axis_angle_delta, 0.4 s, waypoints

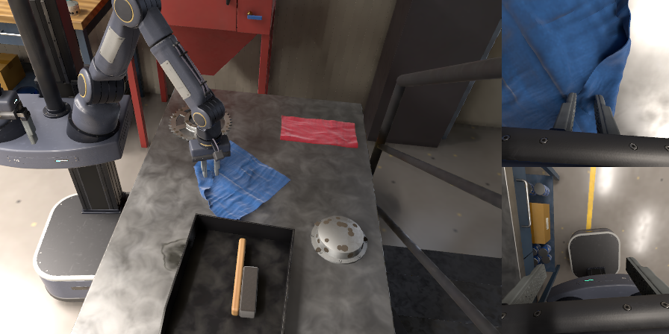R 373 59 245, 0 0 -100, 0 -100 0, 110. L 265 531 18, 0 0 -100, 22 -97 0, 24. Camera 1137 570 903, -71 7 -70, 5 100 4

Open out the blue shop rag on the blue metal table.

right position: 0.0 0.0 0.0
left position: 0.1 -0.6 2.1; rotation: 0.20 -0.76 -0.62 0.1
